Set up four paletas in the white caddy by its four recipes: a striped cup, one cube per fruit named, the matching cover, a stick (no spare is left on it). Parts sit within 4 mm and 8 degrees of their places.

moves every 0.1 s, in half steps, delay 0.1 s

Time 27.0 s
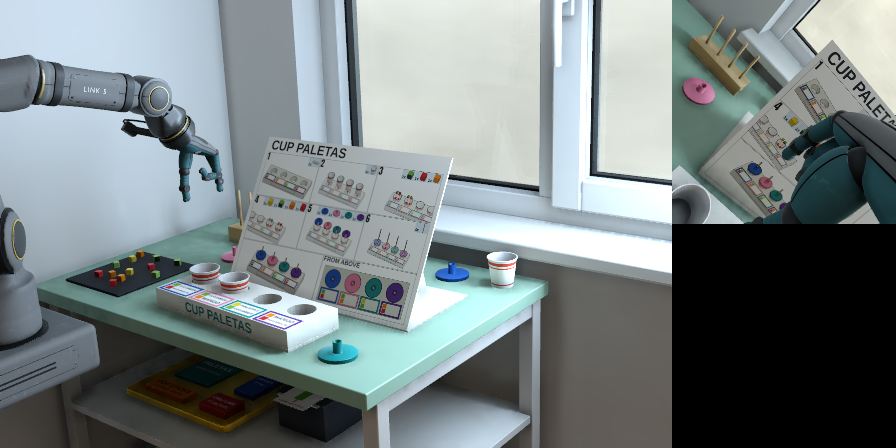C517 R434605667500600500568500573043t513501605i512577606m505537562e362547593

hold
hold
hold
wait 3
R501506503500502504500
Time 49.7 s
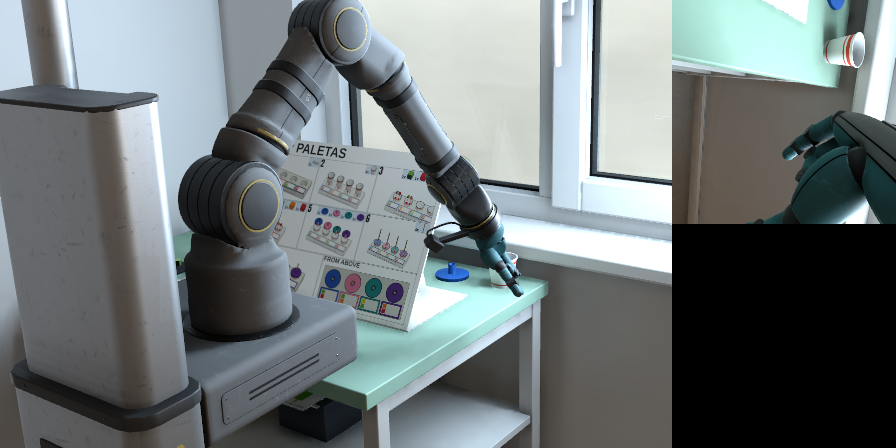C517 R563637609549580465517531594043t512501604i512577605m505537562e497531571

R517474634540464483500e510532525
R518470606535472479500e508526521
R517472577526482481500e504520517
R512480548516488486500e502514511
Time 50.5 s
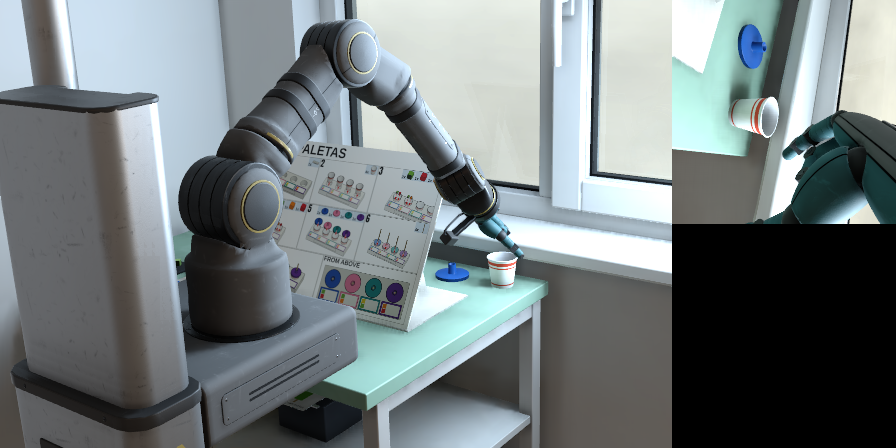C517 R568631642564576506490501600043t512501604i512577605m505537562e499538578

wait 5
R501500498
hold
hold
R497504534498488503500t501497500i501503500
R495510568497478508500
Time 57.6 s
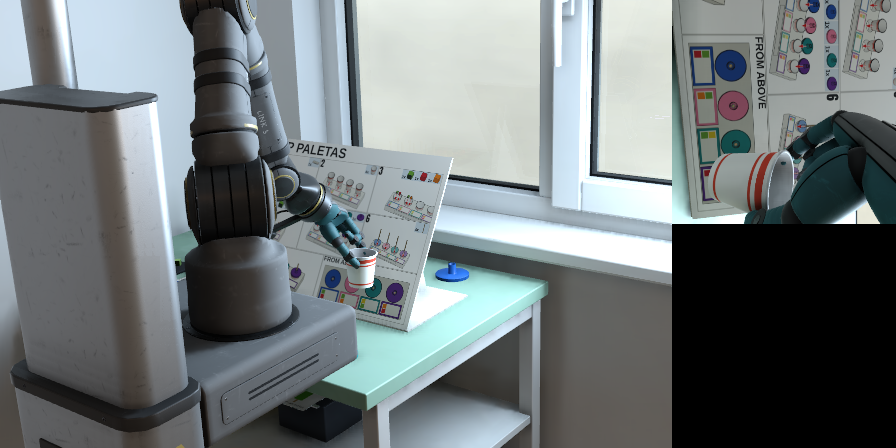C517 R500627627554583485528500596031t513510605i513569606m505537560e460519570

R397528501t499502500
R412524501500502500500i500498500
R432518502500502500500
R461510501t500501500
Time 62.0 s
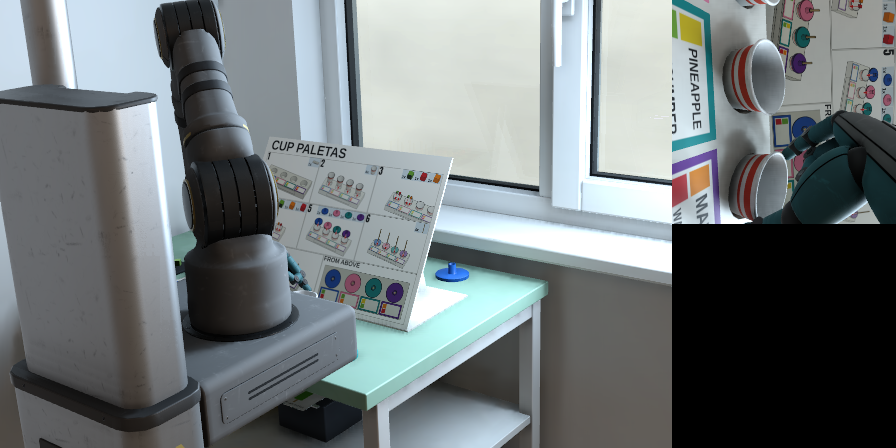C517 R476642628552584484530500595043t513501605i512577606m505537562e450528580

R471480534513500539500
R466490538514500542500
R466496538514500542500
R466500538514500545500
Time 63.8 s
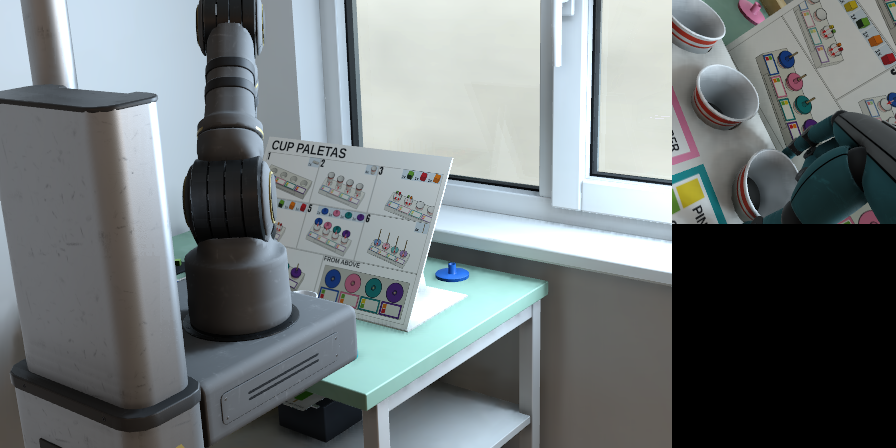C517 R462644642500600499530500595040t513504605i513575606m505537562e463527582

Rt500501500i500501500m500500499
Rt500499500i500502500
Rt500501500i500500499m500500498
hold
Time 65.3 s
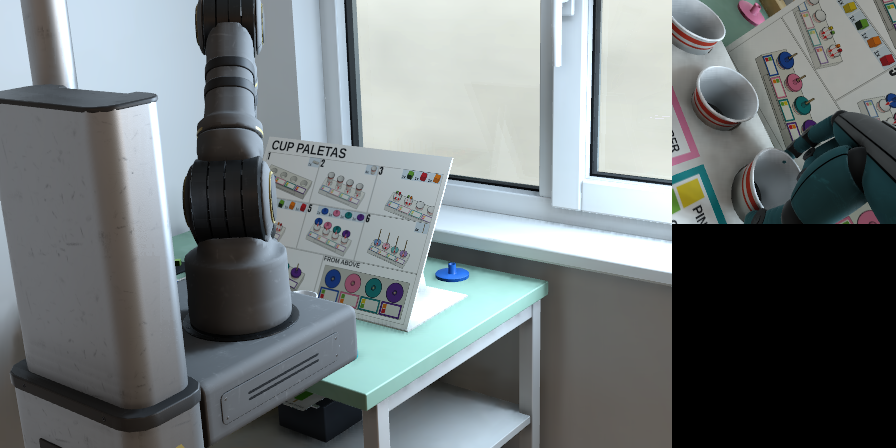C517 R462644642500600500530500595031t513510605i513570605m505537560e463527581

R503504499
hold
hold
hold
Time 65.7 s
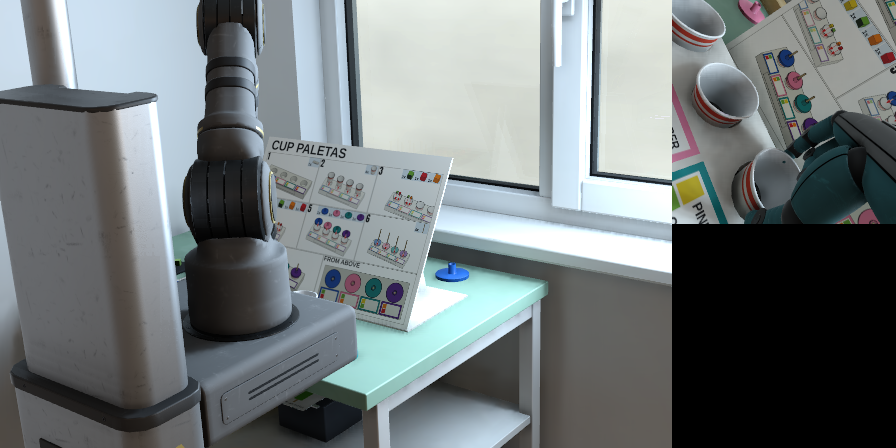C517 R462644642500600499530500595031t513510605i513570605m505537560e463527582

hold
Rt500501500i500499500
Rt500499500i500501500
Rt500498500i500502500
Rt500497500i500503500
Rt500497500i500503500
Rt500494500i500505500m500500501
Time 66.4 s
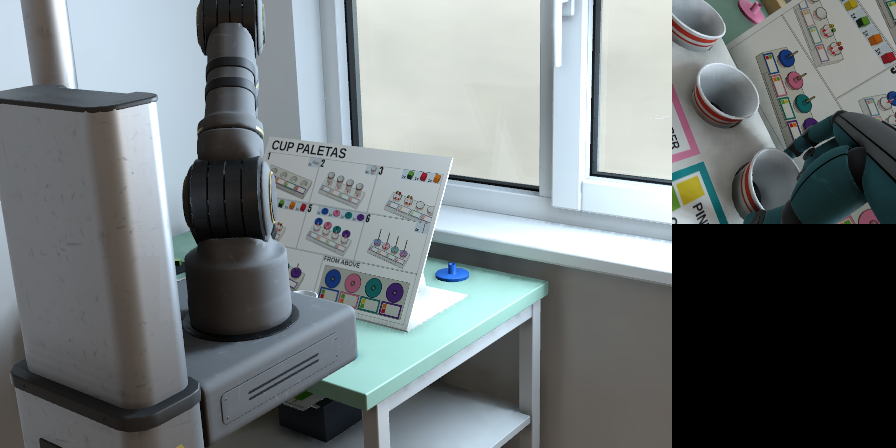C517 R462644642500600499530500595034t513508605i513573605m505537560e463527582

Rm500500502
Rt500496500
Rm500500502
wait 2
R501476498
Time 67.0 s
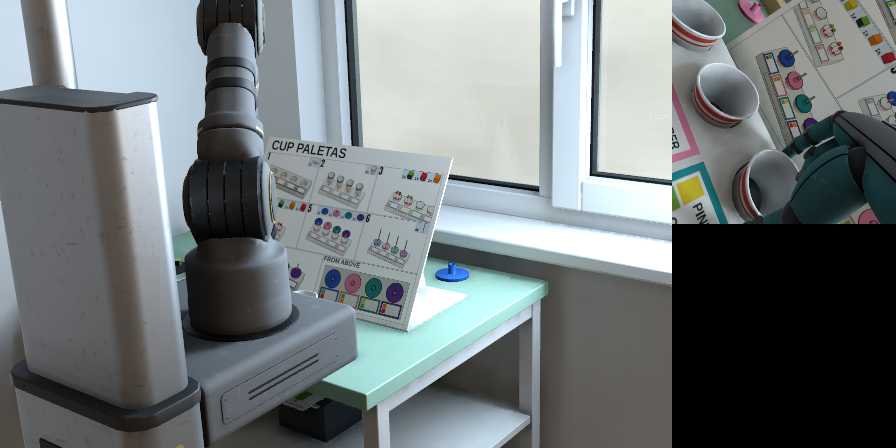C517 R462644642500600499530500595042t513502605i513577605m505537562e463527582

R499454502
R489440510
R475442520
R466464528
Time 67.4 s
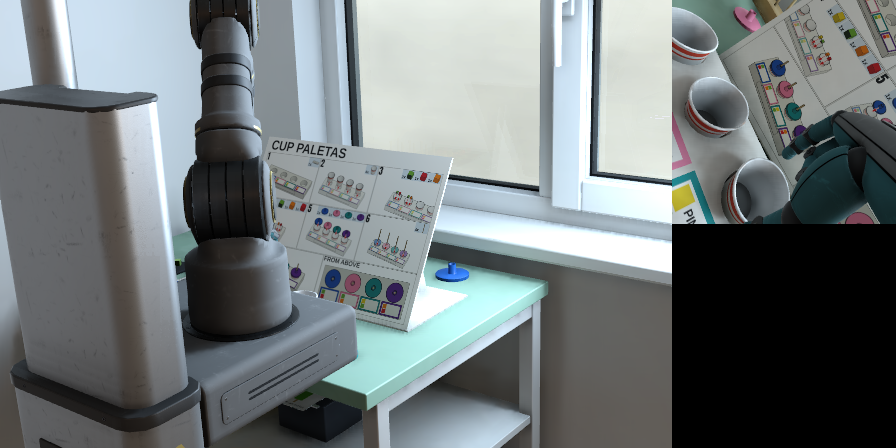C517 R462639642500600500530500595042t513502605i513577605m505537562e461523577

R463486528
R475500520
hold
hold
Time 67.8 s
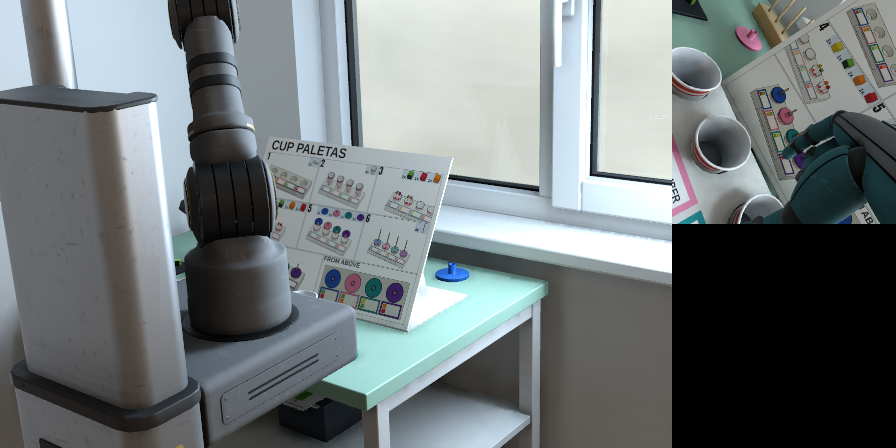C517 R455634647500600499530501595042t513502605i513577605m505537562e455523576

hold
hold
B498505500
B494514499
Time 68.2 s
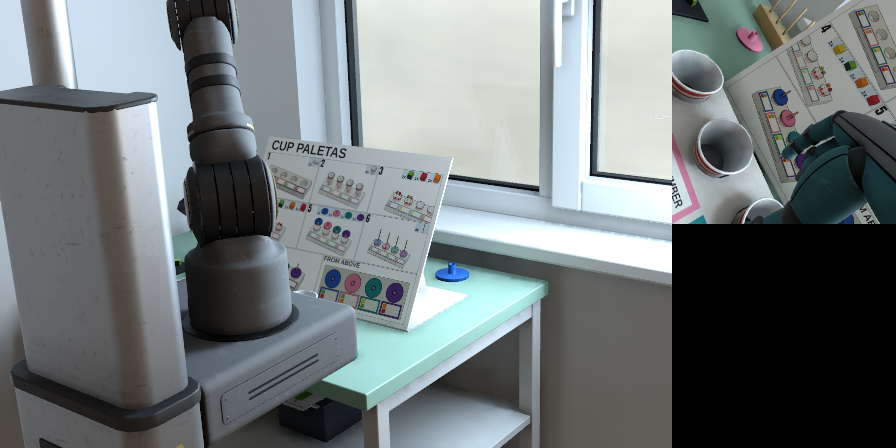C517 R455634647500600500530500595042t513502605i513577605m505537562e455523576

B489525499
B485534499
B482543498
B479550498
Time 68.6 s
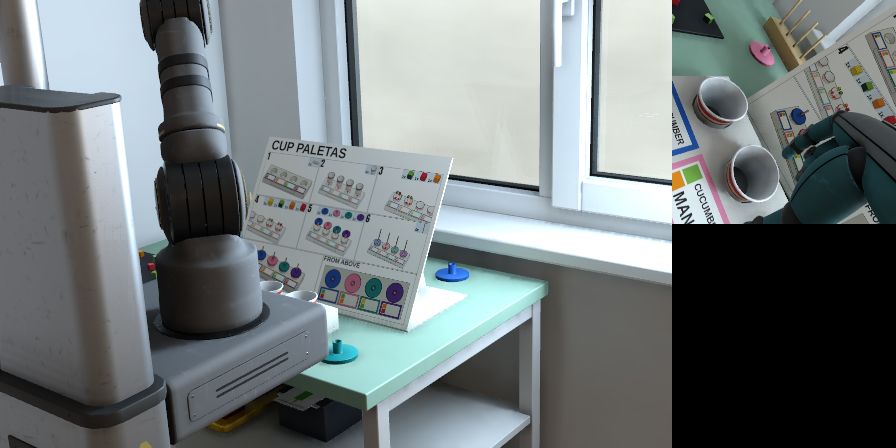C517 R443634650500600500531500595042t513502605i513577605m505537562e445523579

B476556498
B474560497
B474562497
B474562497
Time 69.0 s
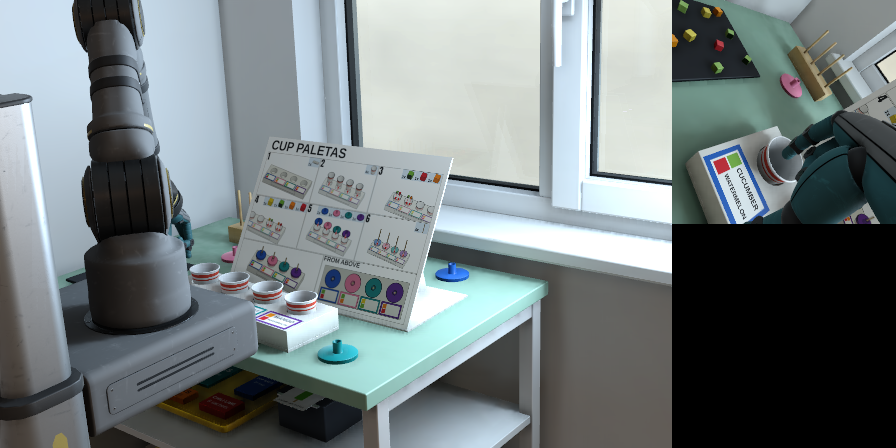C517 R422634656500600500531500595042t513502605i513577605m505537562e421523585

B474561497
B475559498
B477554498
B480547498
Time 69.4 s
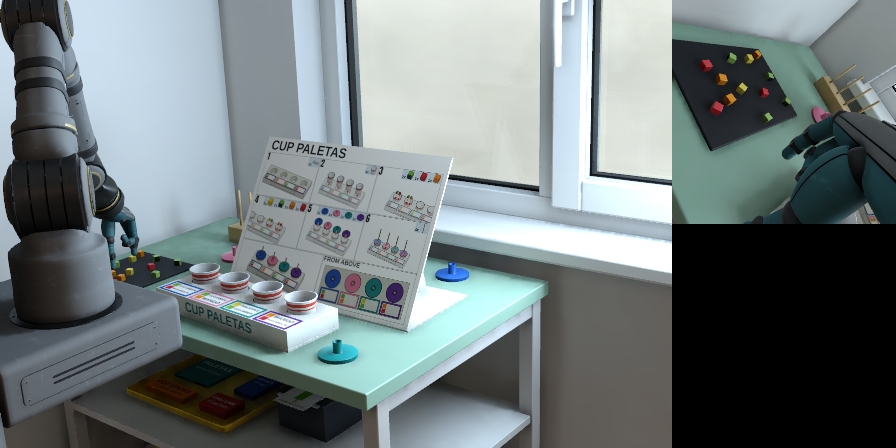C517 R393634665500600500532500595042t513502605i513577605m505537562e395523593

B483539498
B487530499
B491521499
B496510499
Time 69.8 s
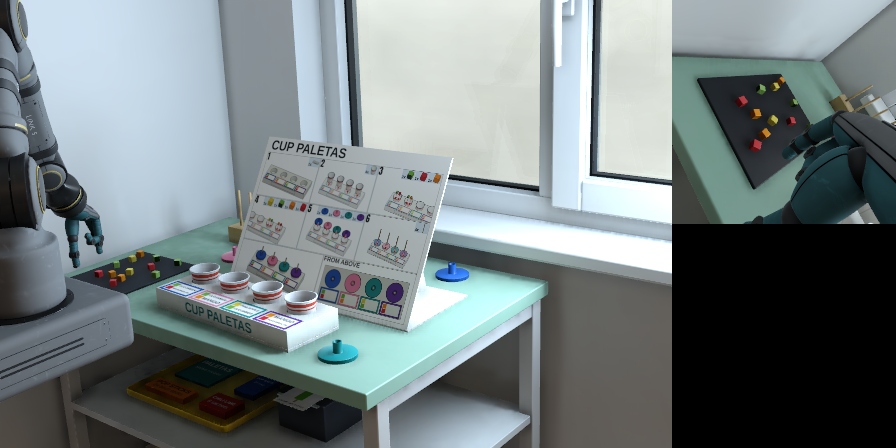C517 R377634670500600500532500595042t513502605i513577605m505537562e377523598

hold
hold
R521502524500496500500t500502500i500496500 B500500500
R538506553500492500500t500508500i500490500
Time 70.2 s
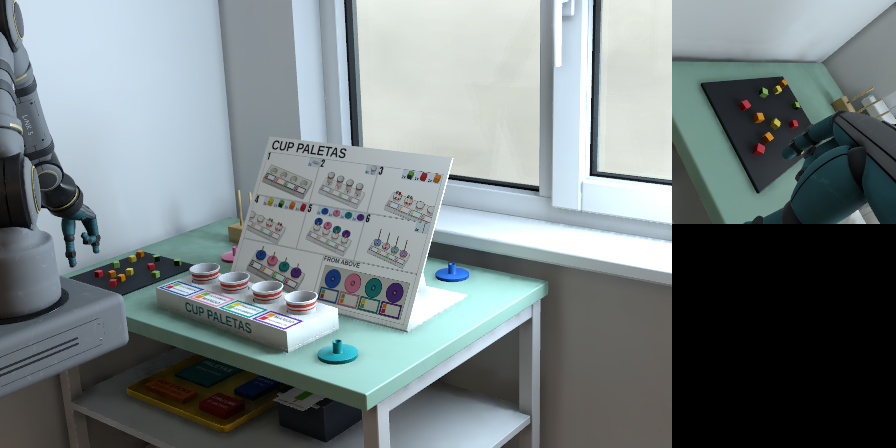C517 R376634670500600500533500595042t513502605i513577605m505537562e374523599

R562508579500488500500t500510500i500488500
R573508591502486501500t500510500i500488500
R578508599502484501500t500508500i500488500
R579508601502484501500t500508500i500495500
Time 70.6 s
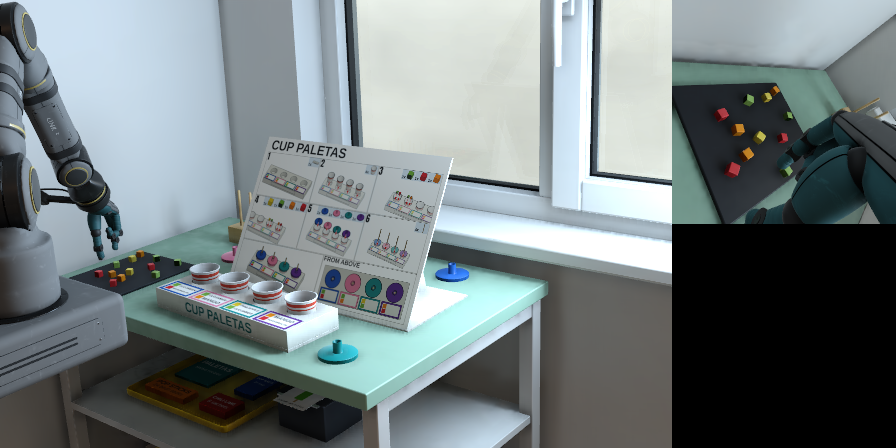C517 R386636684500600499526501597025t513512605i513563605m505537562e376528606

R578508603500484500500t500509500i500495500e492578560
R578508603503484499500t500500499i500496499m500500499e508586561
R577510600503484499500t500500499i500495499e521594557
R571514595503486499500t500501500i499500500m500500501e539598552
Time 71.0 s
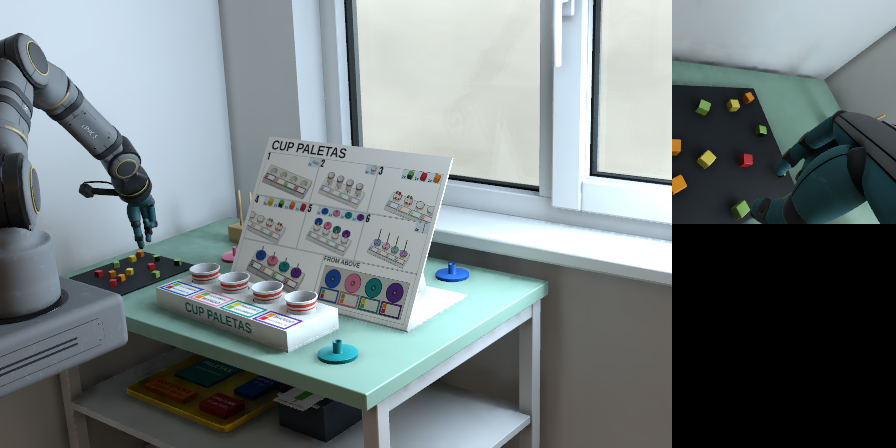C517 R400638702500600499516501599015t513518604i513556605m505537562e375541617

R561522577502488501500t500504500i500499500m500500499
R545528557502490501500
R528520531t500502500i500501500m500500501
R512510514t500502500i500499500m500500501
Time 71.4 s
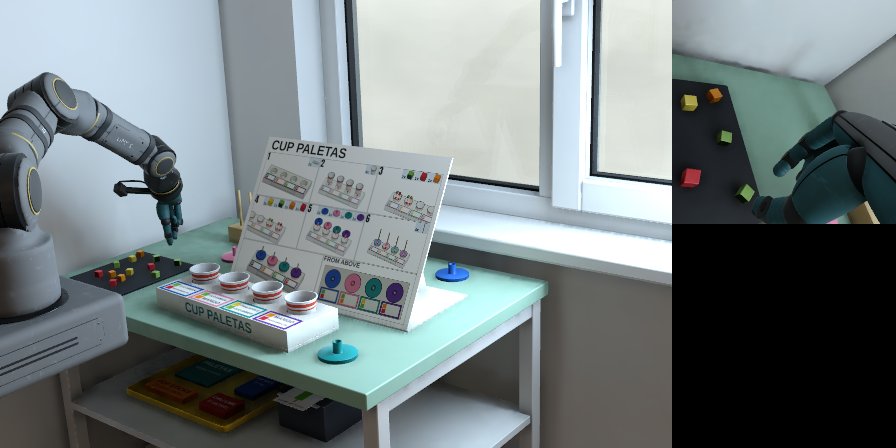C517 R410642715500600499508501600012t513521604i513555605m505537561e382558624

Rm500500499
Rt500501500i500501500m500500501
R503498499m500500501
R501502498
R500524500
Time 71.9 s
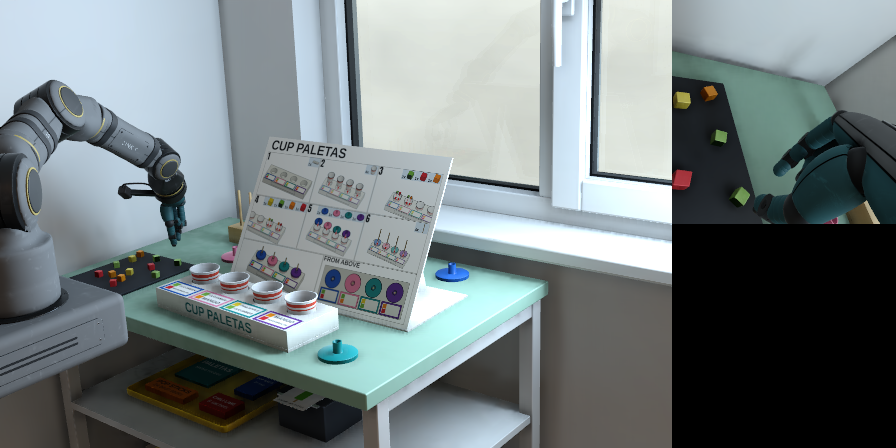C517 R410643716500600500508500600011t513522604i513556605m505536562e384561625

R498548499
R498558499
R498552499
R500534500
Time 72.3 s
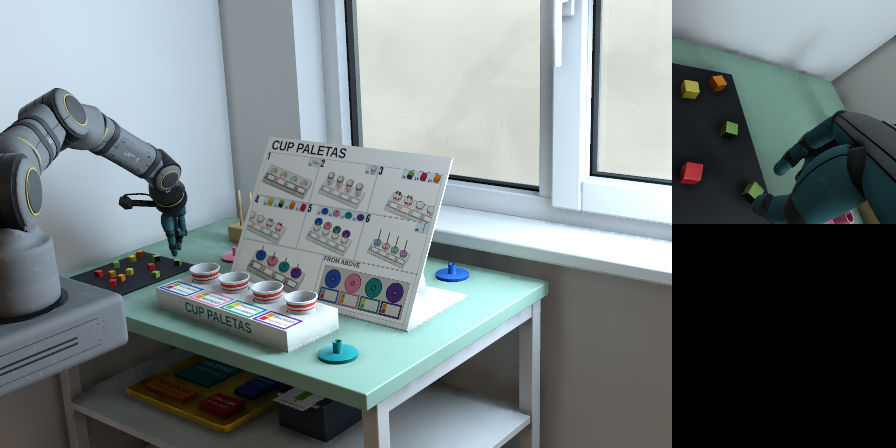C517 R410649717500600500508500600012t513522604i513557605m505536562e385565626

hold
hold
hold
R501498498
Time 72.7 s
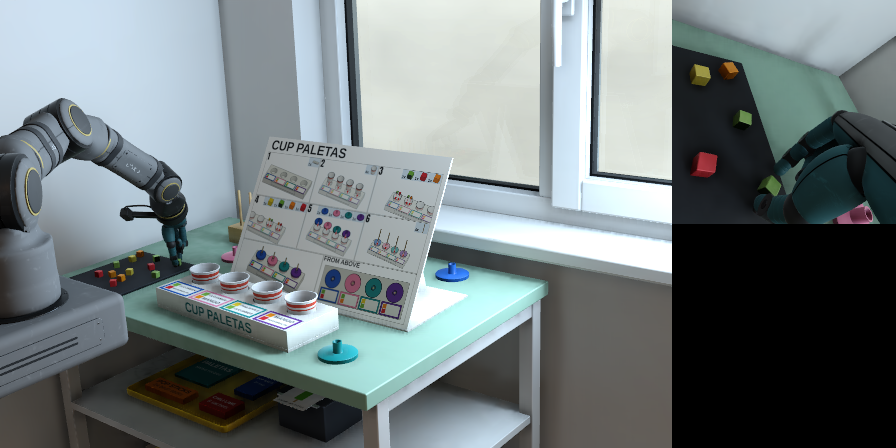C517 R410654717500600500508500600012t513522604i513557605m505536562e386569626

Rt500503500i500499500
Rt500505500i500496500
hold
Rt500504500i500496500
Rt499503500i500496500
Ri500496500
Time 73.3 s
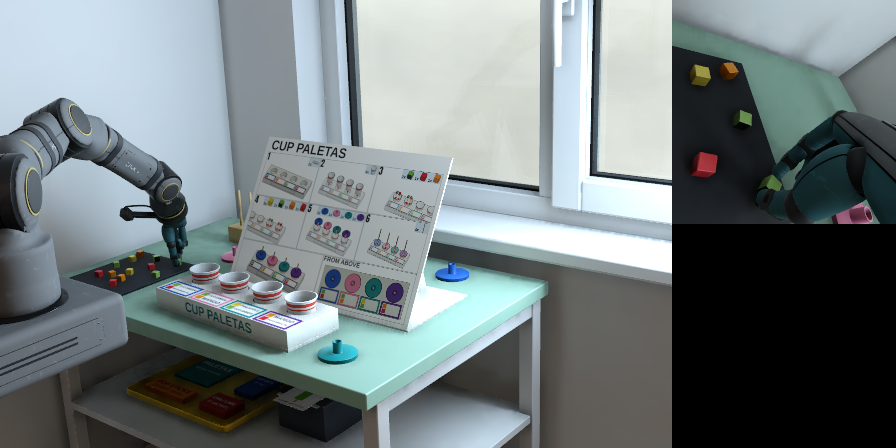C517 R410654717500600500508500600005t513527604i513553605m505536562e386568626

Rt500503499i500498499m500500499
Ri500498499m500500498
Rt501504499i501497499m500500497
Ri500497500
